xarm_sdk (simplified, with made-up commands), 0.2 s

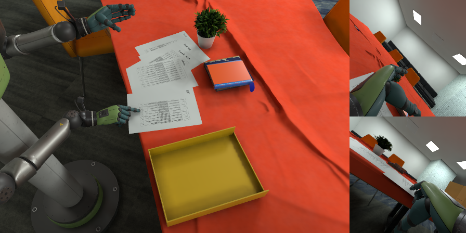R 423 138 731, 61 17 -78, 76 19 63, 74, tips 15 -12 123, 15 109 122, 6 44 74, -10 40 66, -22 39 60. L 444 335 1078, 95 -32 2, -32 -94 -13, 96, tips 15 12 123, 21 -106 124, 4 -106 125, -13 -107 122, -28 -104 102. Camera 627 -459 1583, 0 58 -82, 100 0 0
right.set_servo_cartesian([423.3, 138.1, 730.7, 141.1, -0.6, 104.5])
right.set_gripper_position(652)
right.move_thumb(15.1, -12.3, 123.0)
right.move_index(15.3, 109.1, 122.4)
right.move_middle(5.9, 43.6, 74.0)
right.move_ring(-10.3, 40.1, 66.5)
right.move_little(-21.6, 39.1, 59.9)
left.set_servo_cartesian([444.4, 335.3, 1077.6, -83.2, -82.4, -115.4])
left.set_gripper_position(850)
left.move_thumb(15.0, 11.9, 123.1)
left.move_index(21.1, -105.6, 124.2)
left.move_middle(4.0, -106.2, 125.3)
left.move_ring(-12.6, -106.9, 121.5)
left.move_little(-28.1, -104.4, 102.2)

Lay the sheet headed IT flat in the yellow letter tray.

right.set_servo_cartesian([414.7, 134.2, 723.7, 134.9, -0.6, 104.0])
right.set_gripper_position(520)
right.move_thumb(14.9, -12.0, 123.1)
right.move_index(15.3, 100.6, 125.3)
right.move_middle(5.9, 43.5, 74.0)
right.move_ring(-10.4, 40.2, 67.1)
right.move_little(-21.3, 39.2, 59.9)
left.set_servo_cartesian([444.4, 335.4, 1077.5, -83.3, -82.4, -115.3])
